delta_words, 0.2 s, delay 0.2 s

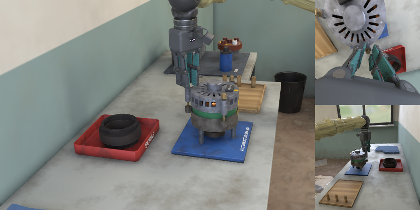R 61 374 988, 0 100 0, -83 0 -56, 20. Camera 1318, -3 41 91, 100 6 0

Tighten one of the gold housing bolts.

R near 1 ccw 49
